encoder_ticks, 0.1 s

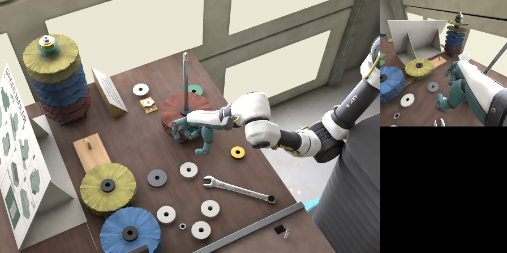R joints 25 1 115 -24 -86 62, 553 -298 161, 52 14 -84, 47 -87 14, 36, tips 15 12 112, 15 82 113, 6 44 74, -10 40 66, -21 39 59. Torso joints 271. Base. Camera 853 365 1242, -25 -54 -81, -90 43 0
2330,2054,3360,1776,1075,2750,36,15,12,112,15,82,113,6,44,74,-10,40,66,-21,39,59,271,0,0,2048

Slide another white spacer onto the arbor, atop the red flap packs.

2291,2022,3271,1682,1132,2876,35,15,12,112,15,82,113,6,44,74,-10,40,66,-21,40,59,271,0,0,2048
